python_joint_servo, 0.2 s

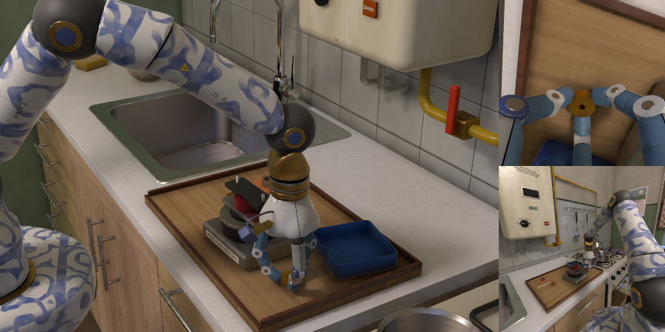R joints 27 34 19 96 -14 53 -97, 536 -114 36, 0 -1 -100, -7 100 -1, 20, tips 0 -18 146, 16 10 145, -16 10 147. Torso joints 543. Base. Camera 308 -961 660, 17 88 -44, 98 -20 -2
arm.servo_j([0.471, 0.587, 0.326, 1.668, -0.237, 0.920, -1.692])
arm.gripper.move(0.020)
arm.move_thumb(0.000, -0.018, 0.146)
arm.move_index(0.016, 0.010, 0.145)
arm.move_middle(-0.016, 0.010, 0.147)
torso.move(0.543)
base.move(0.000, 0.000, 0.000)

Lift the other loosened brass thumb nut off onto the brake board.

arm.servo_j([0.470, 0.590, 0.326, 1.673, -0.241, 0.911, -1.693])
arm.gripper.move(0.007)
arm.move_thumb(0.000, -0.017, 0.146)
arm.move_index(0.014, 0.009, 0.145)
arm.move_middle(-0.014, 0.008, 0.146)
